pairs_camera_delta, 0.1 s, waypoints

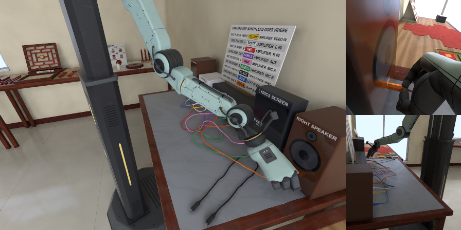R 367 218 560, 50 72 48, 13 49 -86, 0, tips 21 46 128, 25 63 130, 8 54 76, -13 51 67. Base. Camera 1310, -6 -87 -49

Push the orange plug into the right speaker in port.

position x=+0 y=+0 z=+0 rotation rx=-0.1 ry=-0.3 rz=-0.1 grip=+1 thumb thumb_x=+1 thumb_y=-7 thumb_z=+1 index index_x=-1 index_y=+10 index_z=+0 middle middle_x=+0 middle_y=-3 middle_z=+8 ring ring_x=+0 ring_y=-3 ring_z=+9 | base forward=+0 left=+0 turn_left=+0.0
